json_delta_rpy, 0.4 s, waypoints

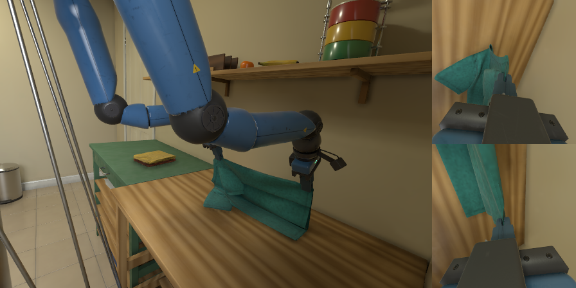R 659 -204 160, 45 8 -89, 87 17 46, 3. L 586 171 162, 45 9 -89, 87 17 46, 4. Base. Camera 66 -513 397, 58 79 -21, 82 -57 8

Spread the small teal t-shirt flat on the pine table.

{"right": {"position": {"x": 13.7, "y": 2.8, "z": 25.2}, "rotation": {"roll": 0.0, "pitch": 0.2, "yaw": 0.0}, "grip": 0.02}, "left": {"position": {"x": 13.4, "y": 2.7, "z": 24.3}, "rotation": {"roll": 0.0, "pitch": 0.2, "yaw": 0.1}, "grip": 0.00}, "base": {"forward": 0.0, "left": 0.1, "turn_left": 0.0}}
